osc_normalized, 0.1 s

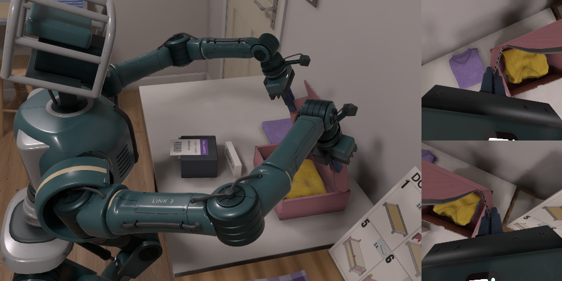R 637 -161 195, 47 12 -87, 56 -81 19, 3. L 634 112 197, 47 -13 -87, -55 -82 -18, 3. Base. Camera 154 -796 830, 20 77 -61, 97 -22 3

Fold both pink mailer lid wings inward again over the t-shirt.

[0.013, -0.001, 0.006, 0.002, 0.021, -0.011, 0.93, 0.009, -0.004, 0.007, -0.005, 0.009, 0.011, 0.93, 0.000, 0.000, 0.000]
